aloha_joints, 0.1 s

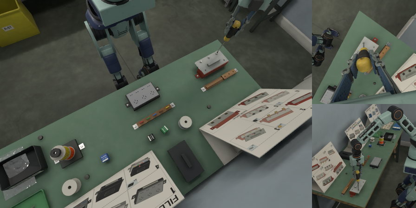R joints -39 35 6 91 -4 54 -91, 423 368 213, 0 0 -100, 68 74 0, 31. Torso joints 373. Base. Camera 681 -218 701, -26 21 -94, 52 85 5
[-0.673, 0.619, 0.111, 1.587, -0.078, 0.939, -1.590, 0.22, 0.373, 0.000, 0.000, 0.000]

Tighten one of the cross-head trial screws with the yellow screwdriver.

[-0.759, 0.613, -0.006, 1.600, 0.004, 0.927, -1.158, 0.18, 0.372, 0.000, 0.000, 0.000]
